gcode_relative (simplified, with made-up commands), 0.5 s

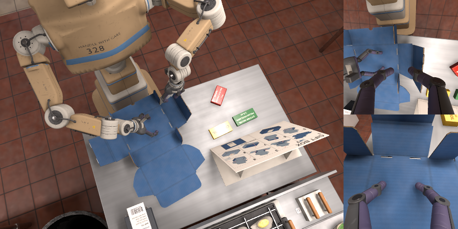R 422 20 838, 0 59 -81, 100 0 1, 65, tips 0 -41 146, 0 41 147. L 392 144 988, 0 -14 -99, 0 99 -14, 31, tips 0 24 146, 0 -23 147. Base. Camera 777 -81 2081, -27 16 -95, 48 88 1

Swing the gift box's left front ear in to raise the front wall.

T1 G91 G1 X0.1 Y-1.4 Z0.0 A0.0 B0.0 C0.0 S72.1
T2 G91 G1 X-87.5 Y-28.9 Z-58.2 A6.9 B-0.2 C0.1 S30.0
